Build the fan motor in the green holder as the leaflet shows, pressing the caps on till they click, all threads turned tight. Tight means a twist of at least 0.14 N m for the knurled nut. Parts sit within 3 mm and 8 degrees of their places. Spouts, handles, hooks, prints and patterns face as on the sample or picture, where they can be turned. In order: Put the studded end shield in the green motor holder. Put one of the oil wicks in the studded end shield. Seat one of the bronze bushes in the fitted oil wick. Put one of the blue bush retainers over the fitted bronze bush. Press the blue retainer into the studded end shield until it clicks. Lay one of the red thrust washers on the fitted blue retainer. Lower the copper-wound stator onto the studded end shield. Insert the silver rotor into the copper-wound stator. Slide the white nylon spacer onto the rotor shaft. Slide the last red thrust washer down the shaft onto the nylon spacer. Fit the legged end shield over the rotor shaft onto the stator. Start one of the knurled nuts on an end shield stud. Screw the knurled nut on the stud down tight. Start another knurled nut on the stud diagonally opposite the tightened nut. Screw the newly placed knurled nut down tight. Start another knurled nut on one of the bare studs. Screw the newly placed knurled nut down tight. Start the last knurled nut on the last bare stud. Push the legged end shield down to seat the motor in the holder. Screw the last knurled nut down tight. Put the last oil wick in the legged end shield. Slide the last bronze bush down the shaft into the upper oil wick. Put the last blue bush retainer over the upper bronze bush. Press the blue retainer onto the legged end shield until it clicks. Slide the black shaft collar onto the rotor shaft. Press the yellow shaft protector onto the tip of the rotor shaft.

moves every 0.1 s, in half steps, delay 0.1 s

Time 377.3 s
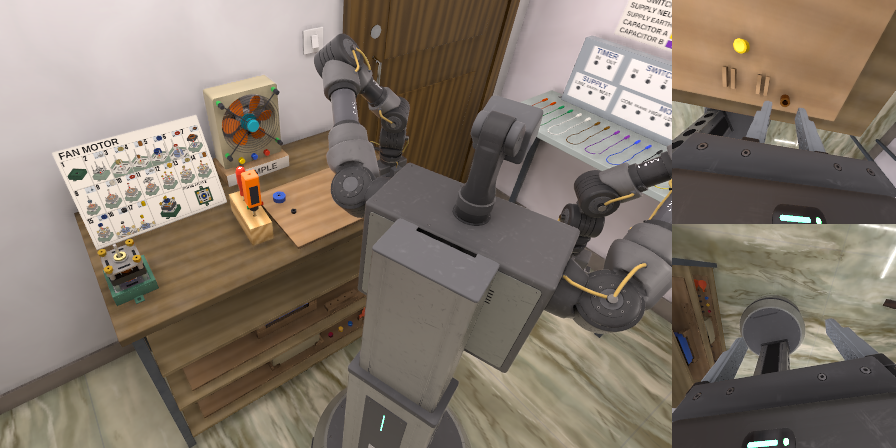C542 R645718435500600500581500442110e683602420 L547726536500600500583500556034e504611529

hold
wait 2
L500510500
L500520500
L498528501
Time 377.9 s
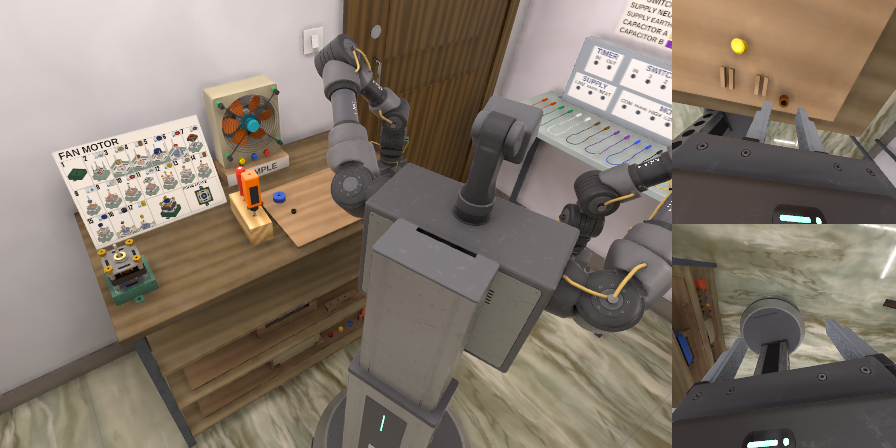C542 R645718435500600500581500442110e683602420 L547726536500600500583500556034e504612529

L499528503
L501522502
L500514500
L499506498
